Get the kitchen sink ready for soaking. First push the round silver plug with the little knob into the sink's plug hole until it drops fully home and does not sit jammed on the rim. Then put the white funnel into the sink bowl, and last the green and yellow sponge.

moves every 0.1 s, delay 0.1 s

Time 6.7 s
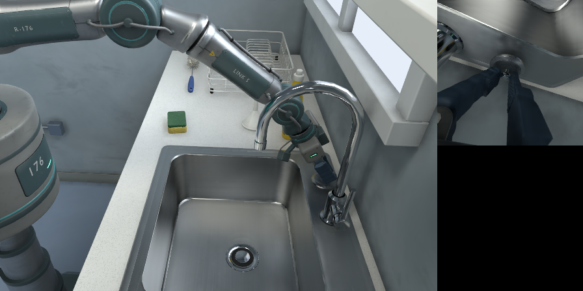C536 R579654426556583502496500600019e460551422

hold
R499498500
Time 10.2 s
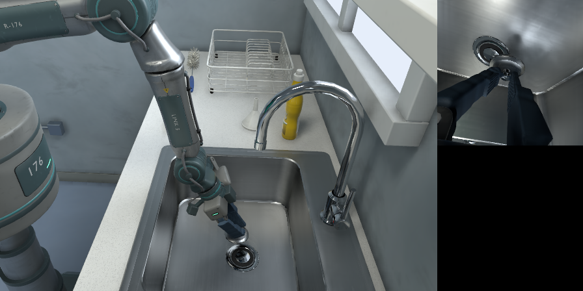C536 R523693409551586498506499600019e459546414

R508518476499504499500
R503517489
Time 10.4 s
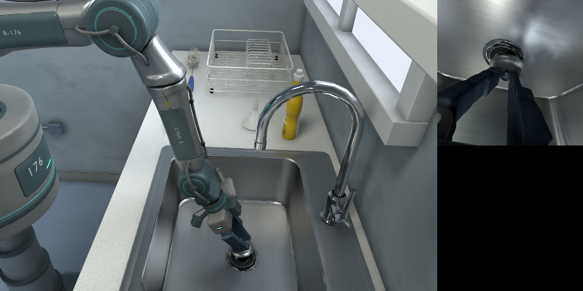C536 R526697402551586496509499600019e460551409

R500512498499501500500
R499507500
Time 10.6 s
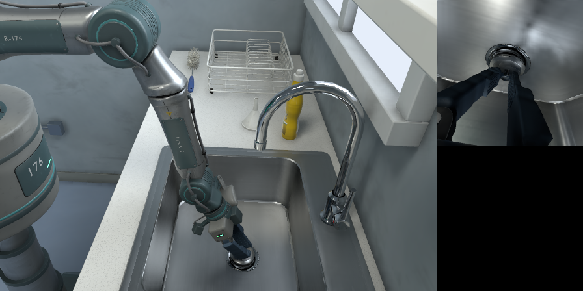C536 R526701400552586495510500599019e460556407

R499505501
R499505501
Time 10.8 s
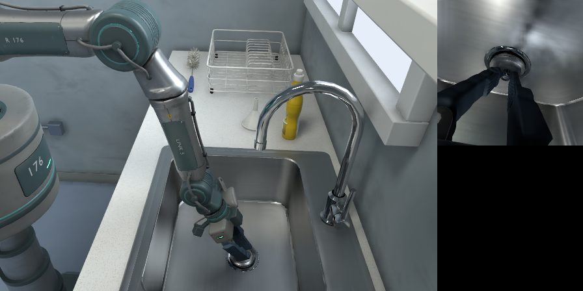C536 R526702400551586494511500599019e461557407

R499508501
R499510501
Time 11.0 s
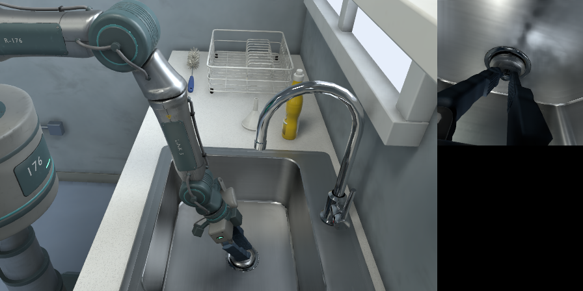C536 R526702400552585494511500599019e461558407

R499510501
hold
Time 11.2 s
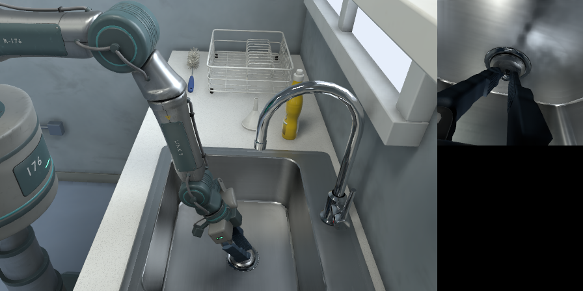C536 R526702400552585494511500599019e461558407

hold
R499504501
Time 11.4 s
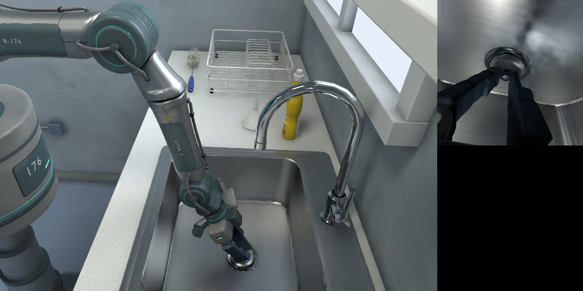C536 R526703400552585494511500599019e461559407

R499499501500499500517
R499498501
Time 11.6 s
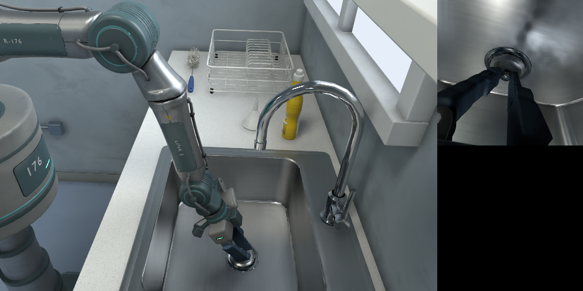C536 R526703400551586494511500599019e461558407

hold
hold
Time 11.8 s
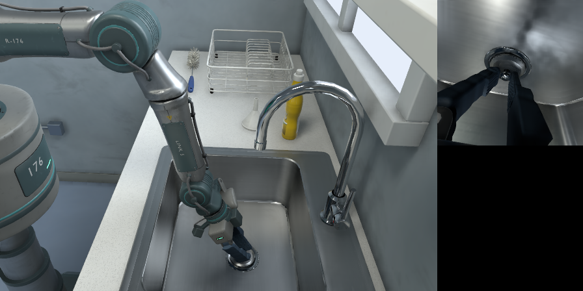C536 R526702400552586495511500599029e461558407

R498498501
hold
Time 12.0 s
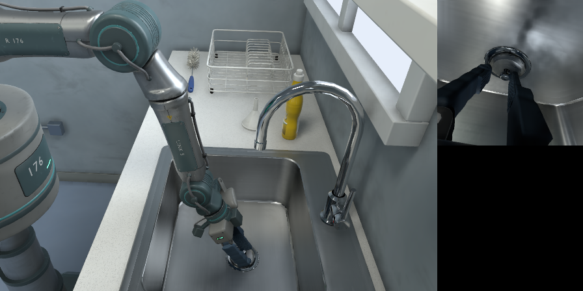C536 R526702400552586495510500599036e461558407

hold
hold
R498490501
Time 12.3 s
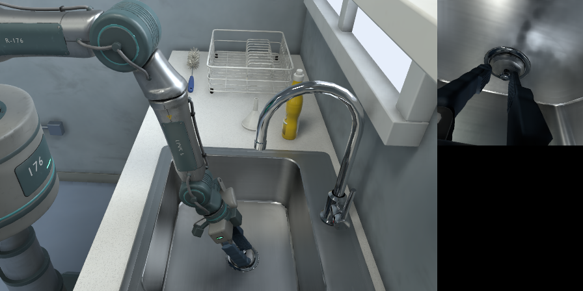C536 R526702400552586495510500599036e461558407

R495480504
R494468511500499501500
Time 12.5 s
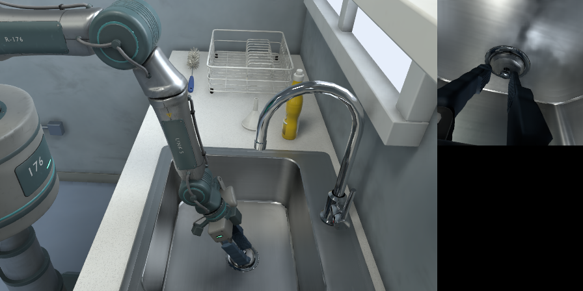C536 R526700401552585495510500599036e460556407

R493463519500497501500
R495462529500495501500
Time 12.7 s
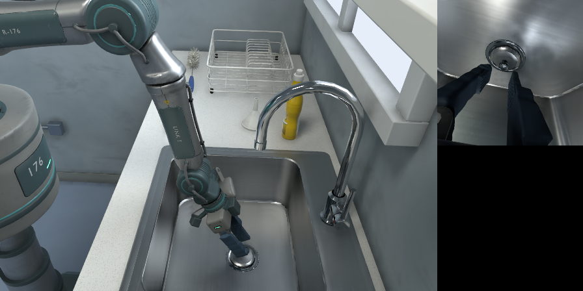C536 R525693403551586495509500600036e460550409

R497465538500493502500
R499466542500492503500
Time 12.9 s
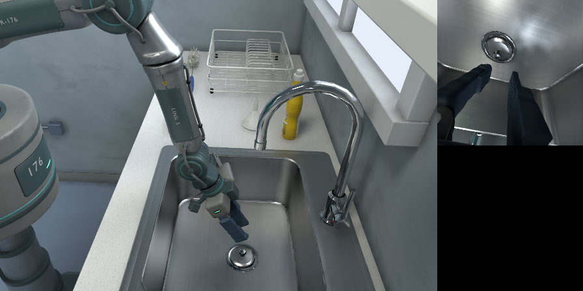C536 R523685410551586497505500600036e458542412

R499467543500492503500
R499466542500493503500
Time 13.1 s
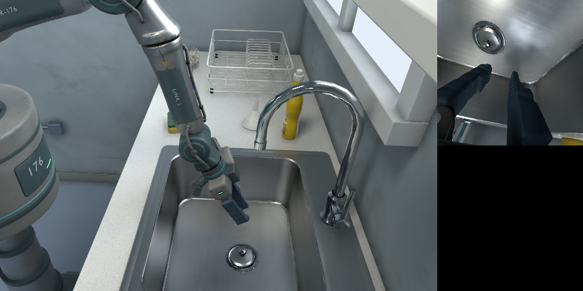C536 R524678419549587500499500600036e457535418

R499466542500493503500
R499465541501492502500
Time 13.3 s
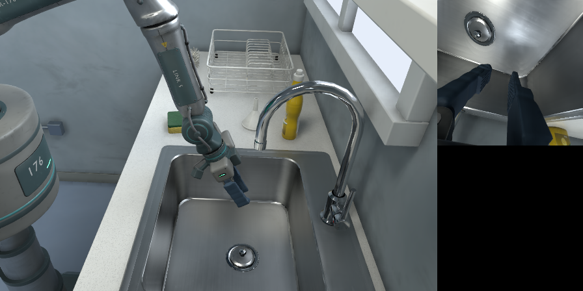C536 R524671428547588502494500600036e454529423

R499466539501493502500
R498471532500495502500
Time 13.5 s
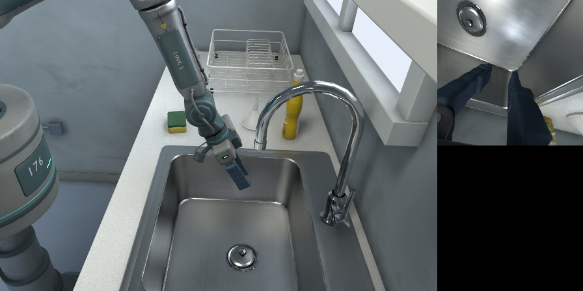C536 R524664437546589505488500599036e452523428

R498478525500496502500
R498482520500496501500
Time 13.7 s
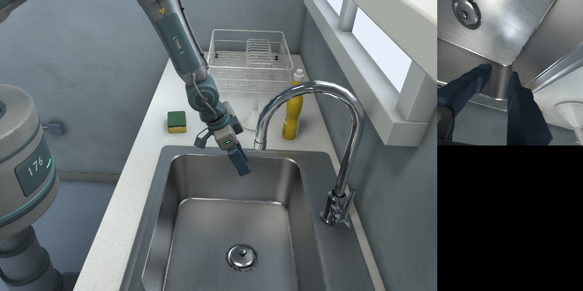C536 R524658443544590507485500599036e449519431

R499481520500496501500
R498475528500495502500
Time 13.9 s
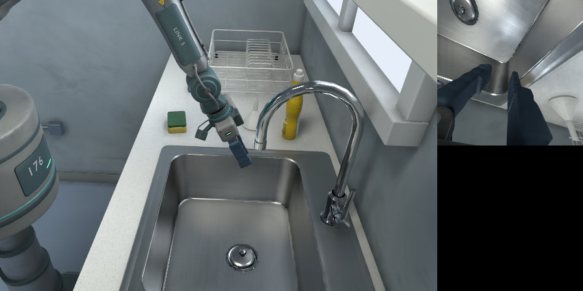C536 R524655447543590507482500598036e447516433

R498468536500494502500
R499465542500493502500
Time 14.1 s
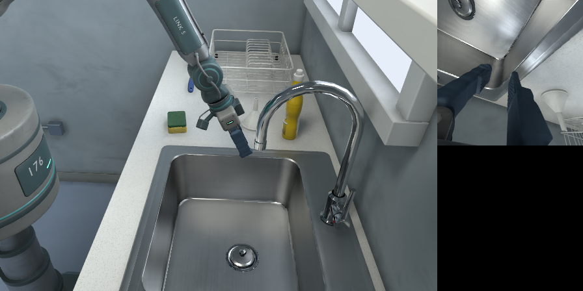C536 R524649453542591509479500598036e445513436

R500467544500493502500
R503472545500493503500
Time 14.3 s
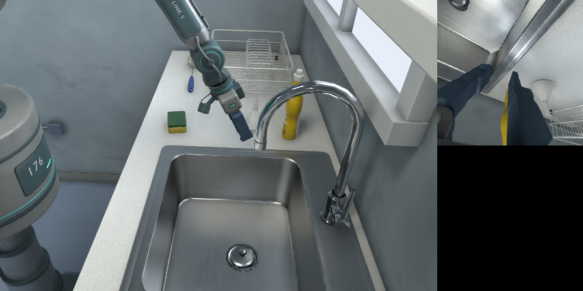C536 R524642463540591510474500597036e442509440

R505477547500493503500
R507482549500493502500
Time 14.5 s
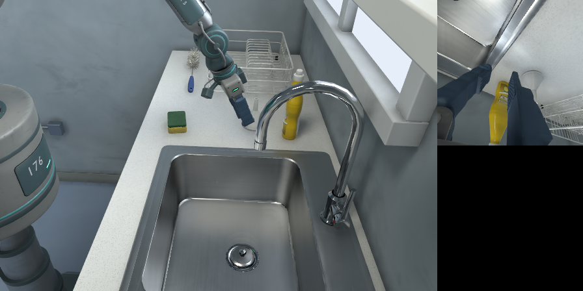C536 R525636472537592512469500595036e439507444

R508486549499493502500
R510490547499493502500
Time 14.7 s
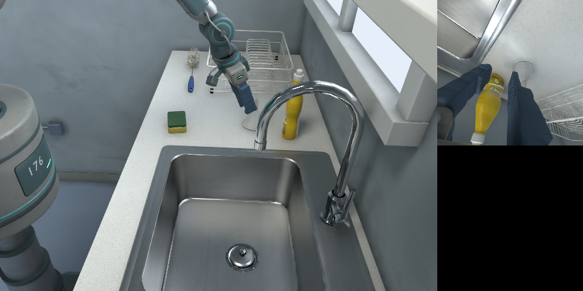C536 R527633483535593513464500593036e438508448

R510493544500494502500
R508497534500495501500
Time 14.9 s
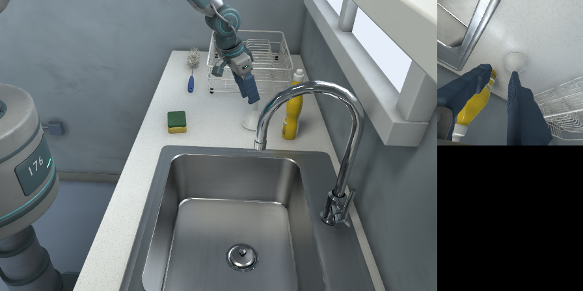C536 R529632493533594514460501592036e439512453

R505498523500497501500
R503498512501498500500
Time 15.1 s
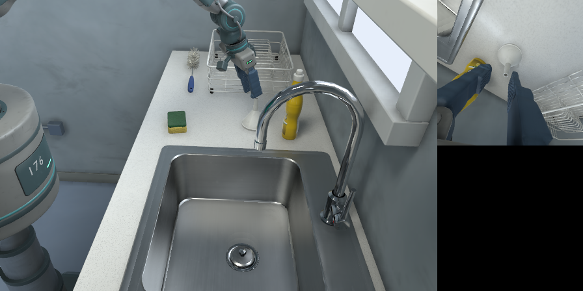C536 R531631500531594514457501590036e440515457

hold
R499498500
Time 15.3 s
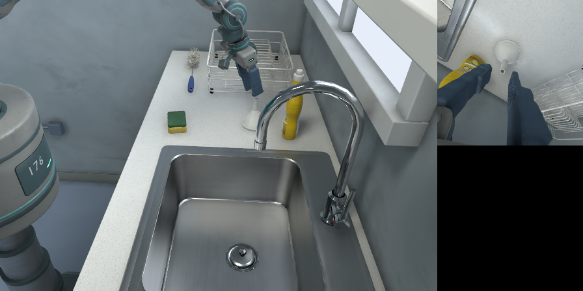C536 R532631502531594515456500590036e440517458

hold
R499498500500500500500
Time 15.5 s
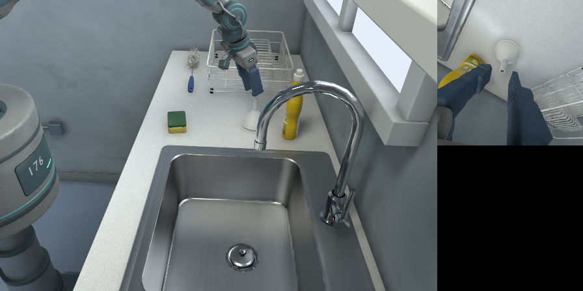C536 R532631503531594515456500590036e440517458

hold
hold
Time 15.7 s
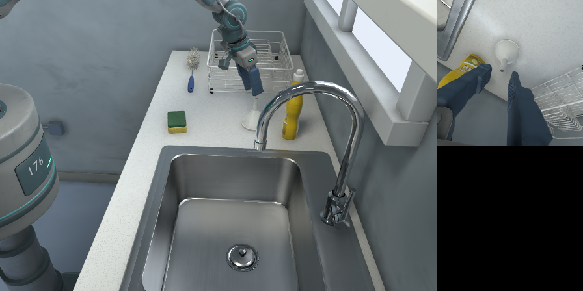C536 R532631503531594515456500590036e440517458

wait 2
R499498498
R499499497
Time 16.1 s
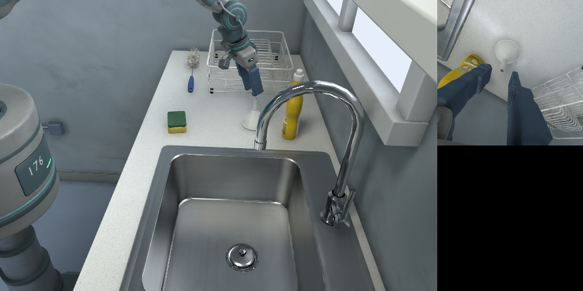C536 R532631503531594515456500590036e440518458

hold
hold
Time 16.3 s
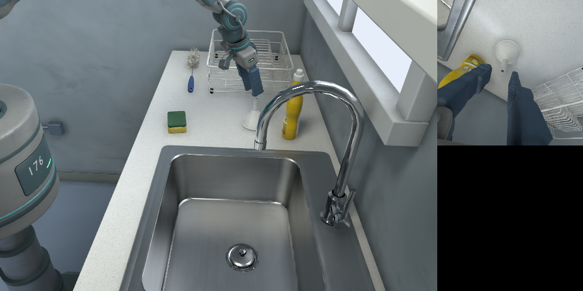C536 R532631502531594515456500590036e440518458

hold
R501503496500501500500
R504510494
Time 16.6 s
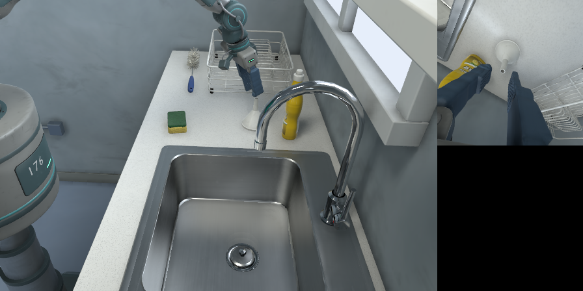C536 R532632502531594515456500590036e440518458

R507520496500501500500
R508525500
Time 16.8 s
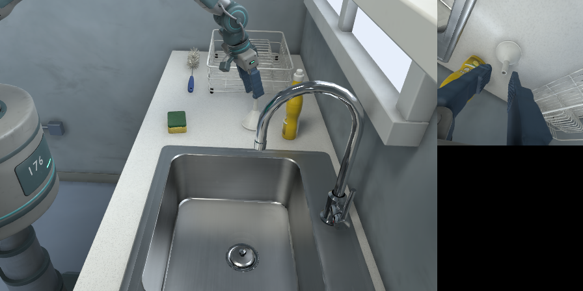C536 R533634501531594515457500590036e441519458

R507523502
R505516502
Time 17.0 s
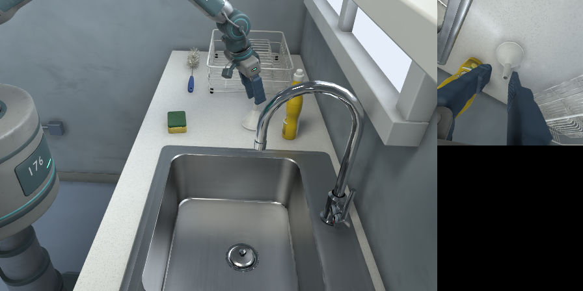C536 R535639501530594515457500590036e444524458

R502507500
hold
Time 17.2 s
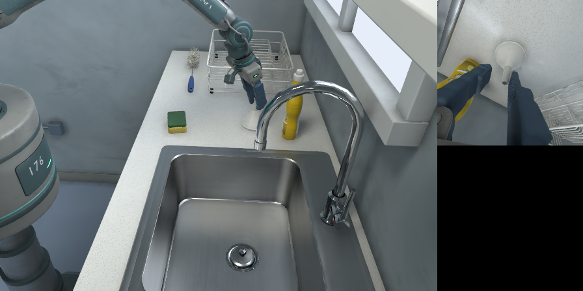C536 R536644502530594515457500590036e445528459

hold
hold
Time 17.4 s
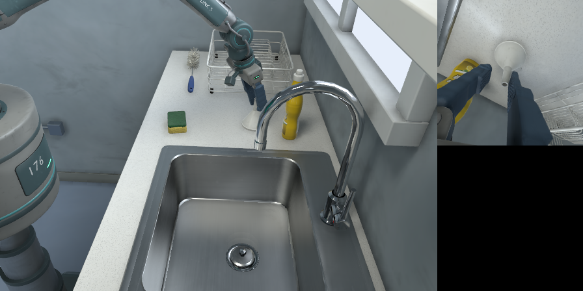C536 R537644502531594515457500590036e446529459

R499499499500500500474
hold
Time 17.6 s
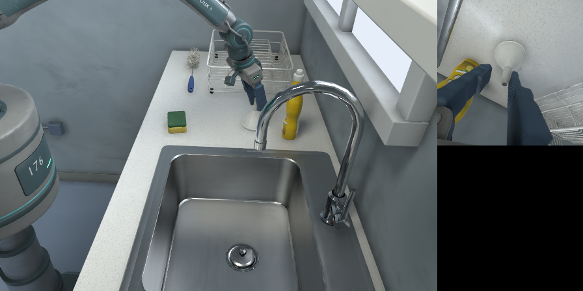C536 R537644502531594515457500590036e446529459

hold
hold
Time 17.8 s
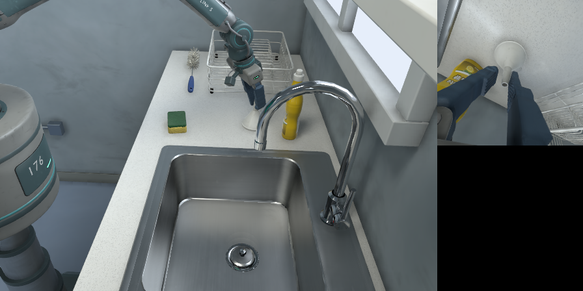C536 R537644502531594515457500590016e446529459

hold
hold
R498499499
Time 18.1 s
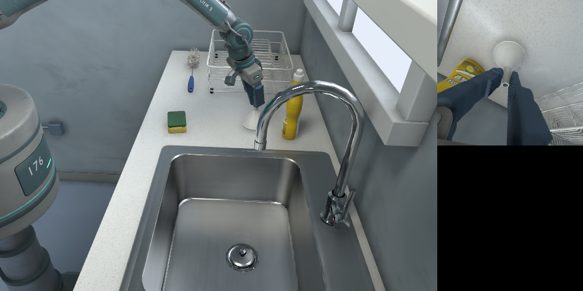C536 R537644502531594515457500590015e446529459

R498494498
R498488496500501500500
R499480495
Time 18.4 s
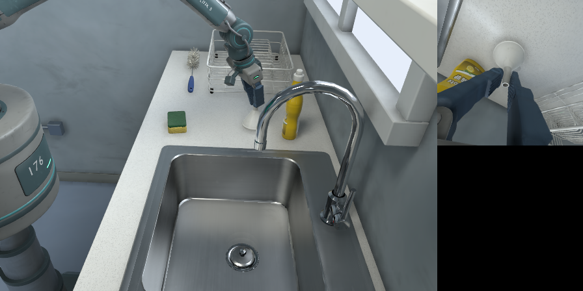C536 R536644502531594515457500590015e445528459

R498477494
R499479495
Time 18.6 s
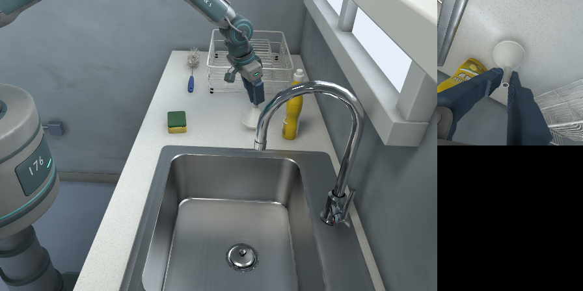C536 R536640501531594514458500591015e445526458

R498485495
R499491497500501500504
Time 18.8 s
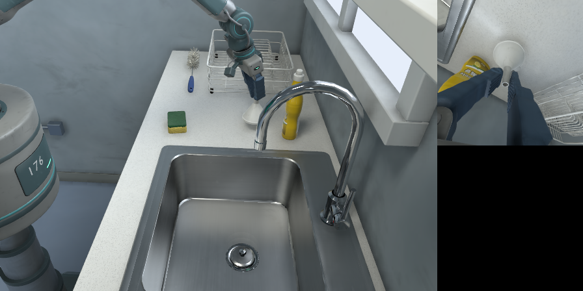C536 R536636500531594515458500591016e443523457

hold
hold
